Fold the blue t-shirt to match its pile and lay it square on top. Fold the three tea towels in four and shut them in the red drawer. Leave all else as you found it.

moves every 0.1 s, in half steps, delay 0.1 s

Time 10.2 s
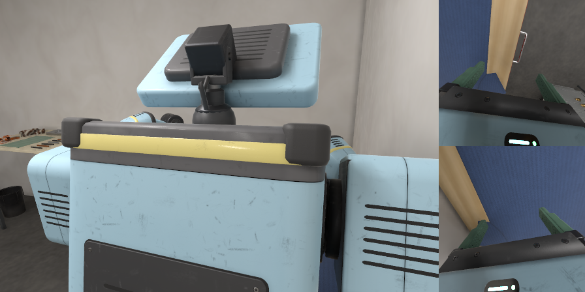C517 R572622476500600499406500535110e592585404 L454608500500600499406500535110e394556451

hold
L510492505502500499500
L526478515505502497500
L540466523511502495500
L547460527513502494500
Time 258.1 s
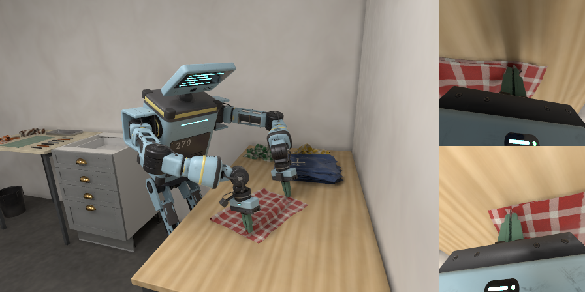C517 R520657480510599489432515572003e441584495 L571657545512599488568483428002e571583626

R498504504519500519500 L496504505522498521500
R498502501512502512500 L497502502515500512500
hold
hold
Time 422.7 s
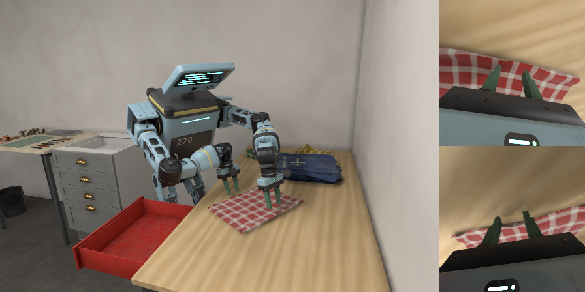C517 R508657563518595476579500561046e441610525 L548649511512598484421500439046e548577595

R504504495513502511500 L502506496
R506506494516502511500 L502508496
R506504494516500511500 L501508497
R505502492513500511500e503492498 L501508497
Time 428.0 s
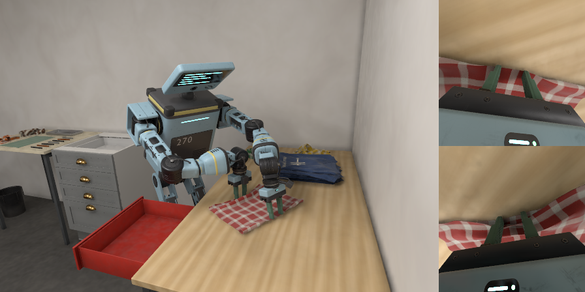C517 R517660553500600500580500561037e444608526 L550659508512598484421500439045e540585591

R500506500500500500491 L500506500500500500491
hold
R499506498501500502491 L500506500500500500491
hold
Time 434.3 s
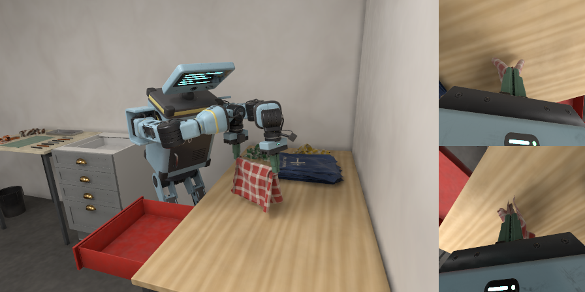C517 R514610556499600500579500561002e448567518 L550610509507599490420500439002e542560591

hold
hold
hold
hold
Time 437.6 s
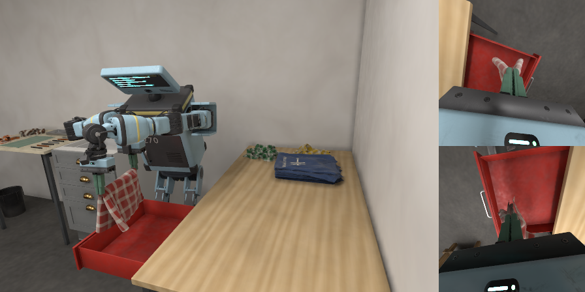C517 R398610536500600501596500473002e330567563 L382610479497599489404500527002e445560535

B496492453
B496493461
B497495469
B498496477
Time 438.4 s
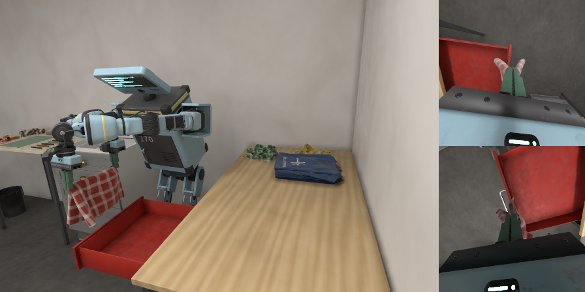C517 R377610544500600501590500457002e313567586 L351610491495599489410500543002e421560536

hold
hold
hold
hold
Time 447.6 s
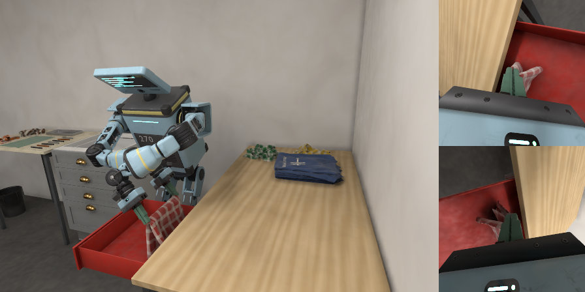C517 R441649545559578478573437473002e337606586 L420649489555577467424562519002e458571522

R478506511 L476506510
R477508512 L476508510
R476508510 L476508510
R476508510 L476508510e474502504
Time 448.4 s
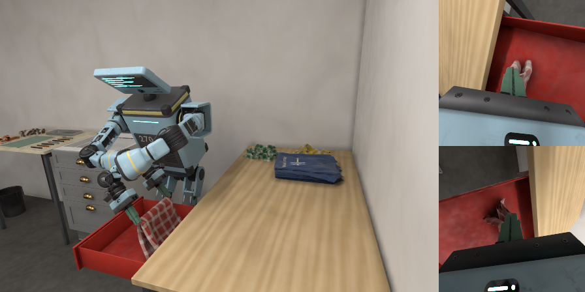C517 R432652549559578478573437473002e327609590 L411652494555577466424562519002e448573524

hold
hold
hold
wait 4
R490502504 L490502504
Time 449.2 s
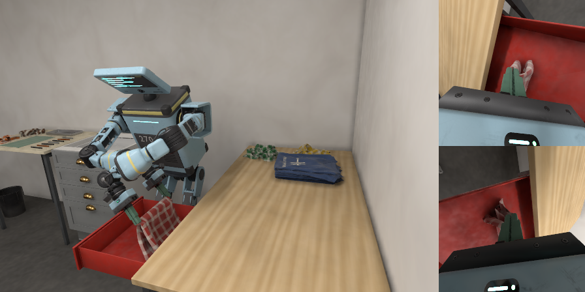C517 R432652549559578478573437473002e327609590 L411652494555577467424562519002e448573524

R481504507500502500500 L481504507
R477504509e477498509 L476504507
R478504511e476496507 L476502507
R477504509 L478504506
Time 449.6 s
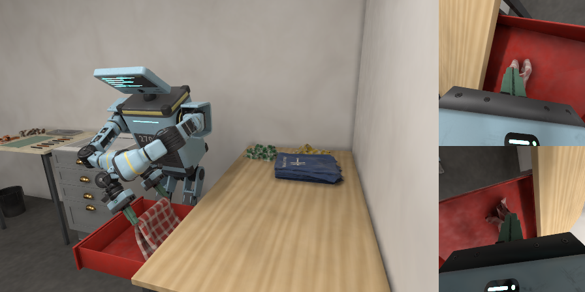C517 R428653551559578477573437472002e323609591 L407653495555577467424562519002e444575525

R479506508500500500500 L479506508
R479504508 L478504506
R480506510 L479506508
R479506508 L481506507501500502500
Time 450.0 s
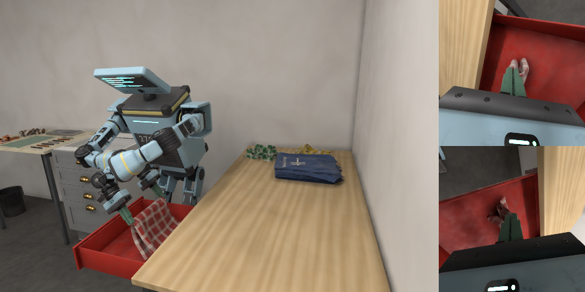C517 R423654553559578477573437472002e318610594 L402654497555577467424562519002e440577526

R481506507501500502500 L480506505
R481506507 L480506505499500503500
R482508509501500502500 L483506506
R489506505 L489504505
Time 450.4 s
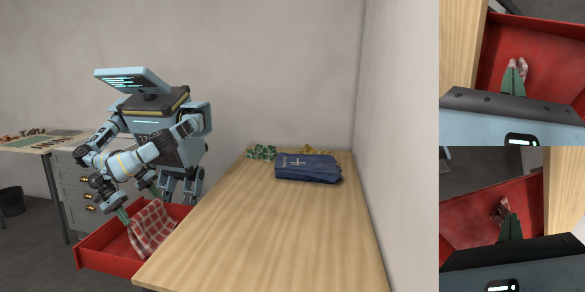C517 R419655554558578478573438472002e315610596 L398655498553578467423561519002e437578527

hold
hold
hold
hold
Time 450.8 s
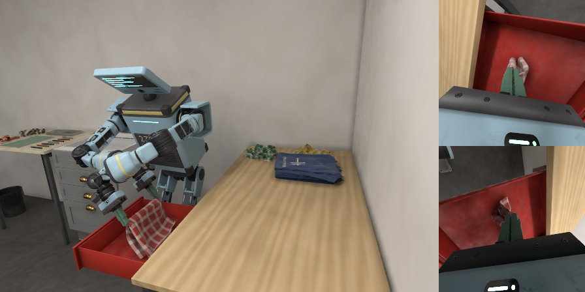C517 R418656554557579478574438472002e315610596 L397656499553578467423561519002e436578527

hold
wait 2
R490506506500500504500 L490508504502500503500
R477514509502500508500 L478516506504500507500
R473518509502500508500 L473520509502502508500
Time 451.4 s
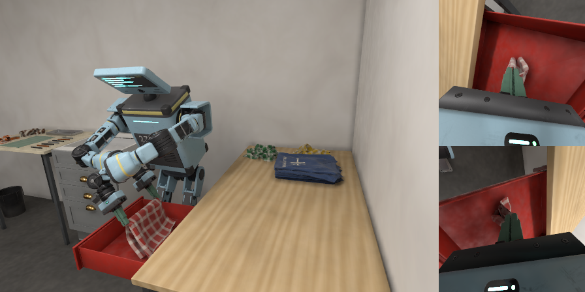C517 R417657555556580478574439472002e314610596 L396656499553579468422560520002e436579528

R476520510502498508500e488492503 L475518508502502508500
R477520509504498510500 L476520507502502508500
R479518508505500509500 L478520506504502510500
R477520509505500509500 L479520508504502510500
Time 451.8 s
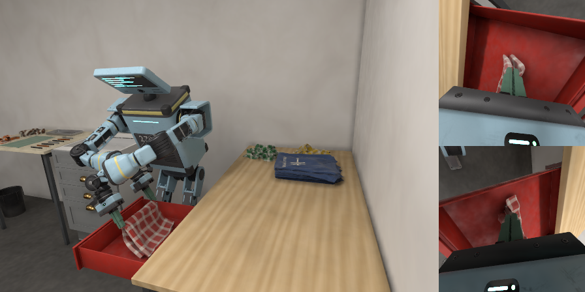C517 R411661557551584480578445471002e312608597 L390660501548582469419555522002e434582529

R477522509504500510500 L479520508502502511500
R479522508505500511500 L479522508503502512500e497504502
R479522508506500513500 L479522508506502513500
R481522507506500513500 L478520506506502513500
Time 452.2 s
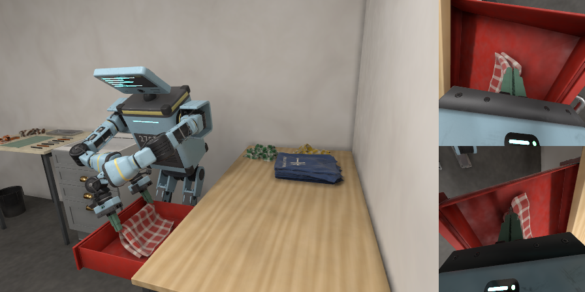C517 R406666559544588483583453469002e311608597 L385666503539587471415546524002e433584530

R482524509506500513500 L481524507504502514500
R481522507504500514500 L483524506504504514500
R481522507505500516500 L483524506504504514500
R483522506507500515500 L482520504505502516500
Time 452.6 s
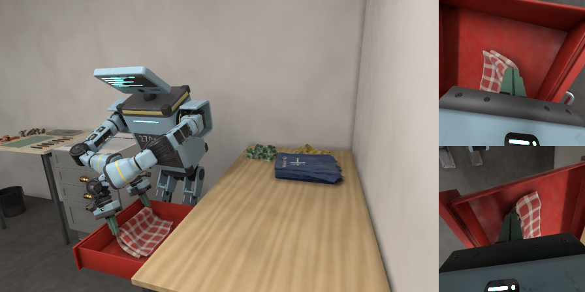C517 R402671561534593487587463467002e312608596 L381671505530592474411536528002e434587530

R485520507506500513500 L484520505507502515500
R487518506504500514500 L487520506506502513500
R486518504504500514500e513492487 L486520504503502512500
R489518505506500513500 L488518503503502512500
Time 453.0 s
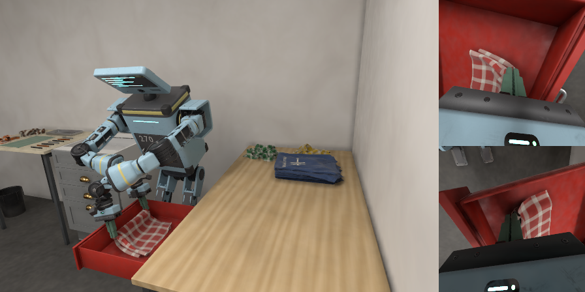C517 R399675562525596490590473466002e314608595 L378675506521595478409527530002e436589529

R489516505505500511500 L489518505505502511500
R489516505505500511500 L490516504505502511500
R489516505505500511500 L489516502503502512500
R491516505505500511500 L489516502503502512500
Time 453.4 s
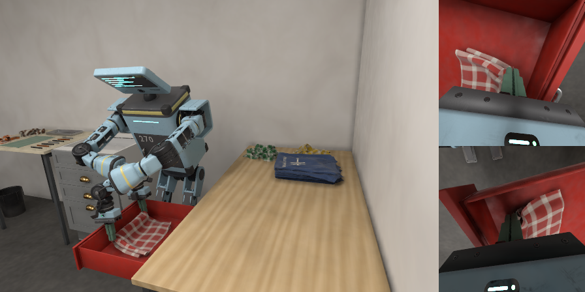C517 R396679563516599494592483466002e317607593 L375679507511597481407517532002e439593529

R491516505505500511500 L490514504505502511500
R493514504505500511500 L492514502505502511500
R494512501504500510500 L494512501504502510500
R496506500501500506500 L498508501501502506500
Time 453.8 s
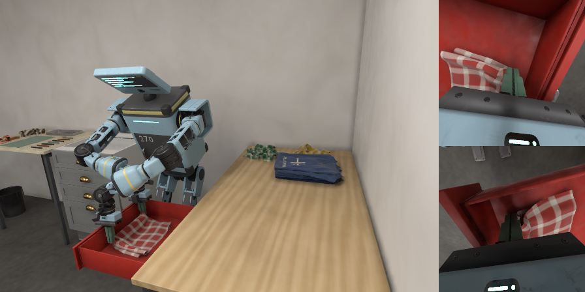C517 R394683564507600497593492465002e321607592 L373683508502599484406508534002e441595529

R498502501 L498502501
hold
hold
hold
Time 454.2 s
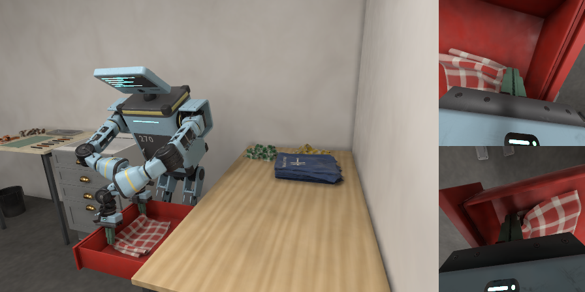C517 R394683564505600497594494465002e321607591 L373683508501599484406506535002e441595529

R500502500502502499513 L500502500500498500513
R500504500 L498504501
R500504500 L498504501
hold
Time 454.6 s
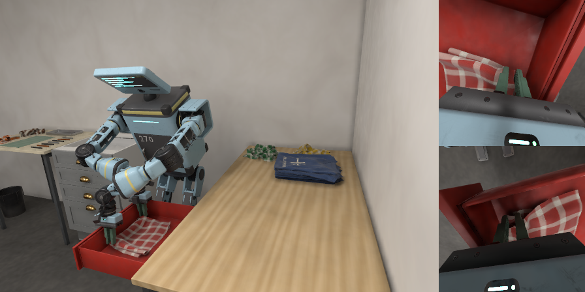C517 R394684564506600498593494464015e321608592 L373684508501599484406506534015e441596529

hold
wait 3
R501494502 L499494498
R499488503 L499486498
R500480504 L498478497
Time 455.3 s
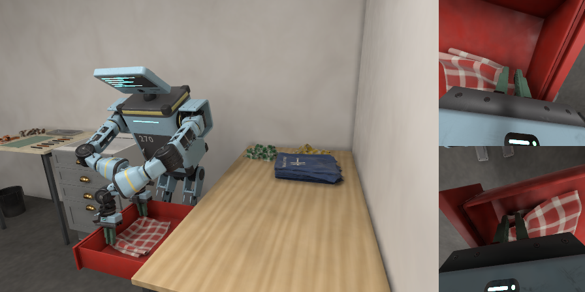C517 R394683564506600498593494464015e321607591 L372682508501599484406506534015e441595529

R501472506 L498474497
R500466504 L497468495
R499464503e493476493 L497464495e502474492
R501464502 L498462497
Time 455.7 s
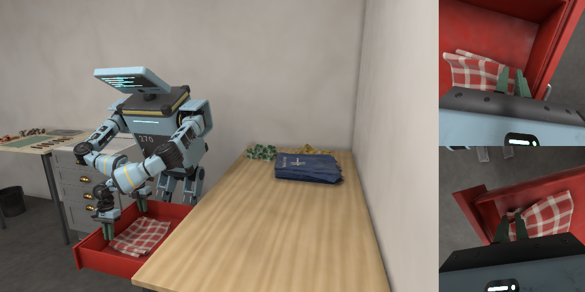C517 R394675565506600498593494464015e319604590 L372675507501599484406506534015e442591528

R501462502 L501460497501500502500
R503456501501500502500 L502456496
R505450497 L504450495
R507444496501500502500 L504446495501500502500
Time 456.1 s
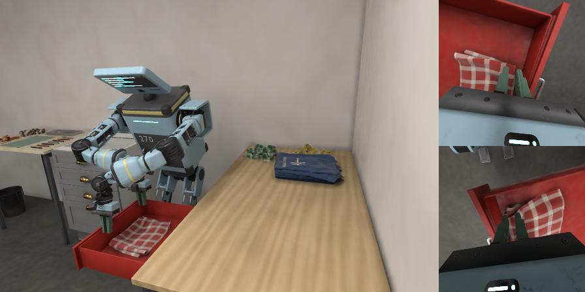C517 R395666565505600498593494464015e319599589 L372665506500599484406505534015e445585526

R508442498 L506440494
R509436495502500503500e508460483 L509436495501502502500e520460490
R510432494e512456481 L510432494502502503500
R512426493502500503500 L511426495502500503500
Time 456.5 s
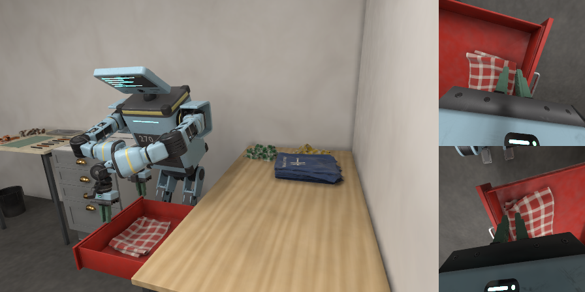C517 R396651564503600499593497464015e320591585 L374651505497599485406503535015e450577524

R512422493502500503500 L511422495502500503500
R512418493502500503500 L513418494
R511422491502500503500 L513424494502500503500
R507452493 L507452496
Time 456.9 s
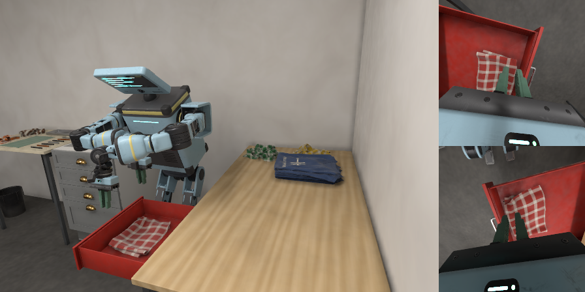C517 R398636562501600500593499464015e323584583 L376636504495599486406501535015e454571523

R503486498 L503484498
hold
hold
R490494499498502501500 L507494500502492499500e503490501
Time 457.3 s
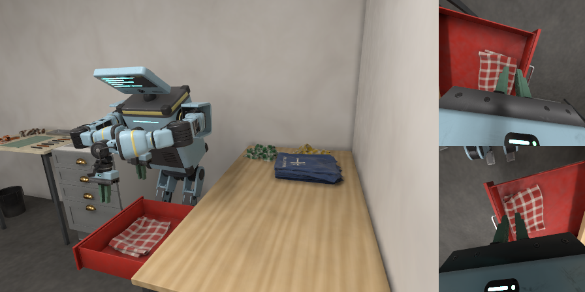C517 R399632562500600501593500464015e324581582 L377632503494599487406499535015e456568522

R481486500 L516488500503484498500e507486500
R479484501500502500500 L521486499503480498500
R479486501 L519488500506478499500
R478484499 L519484500504478500500
